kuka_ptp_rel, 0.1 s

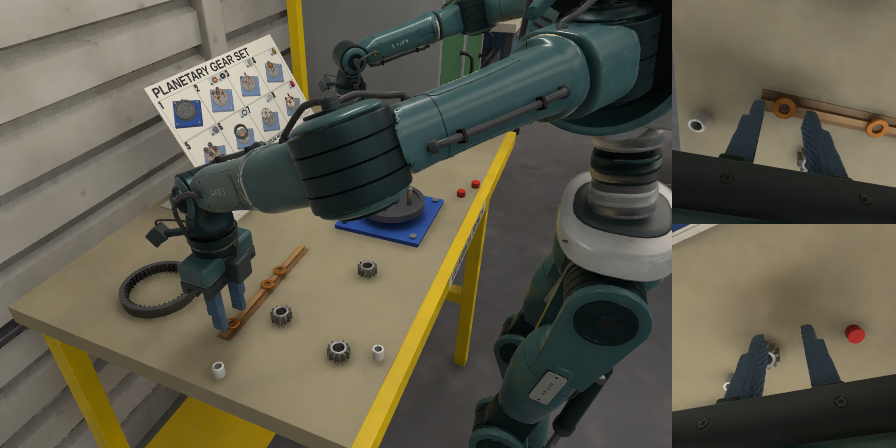R joints 71 31 -88 77 -105 79 -125, 527 -172 45, 1 0 -100, -14 -99 0, 33. L joints 82 60 -109 84 89 -64 25, 471 395 35, 0 0 -100, 0 -100 0, 36. Torso joints 491. Base. Camera 58 828 563, 39 -74 -55, -90 -44 -4

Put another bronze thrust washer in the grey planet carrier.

L: PTP_REL {A1 -0.46, A2 -0.20, A3 0.01, A4 -0.37, A5 -0.06, A6 0.41, A7 -0.11}
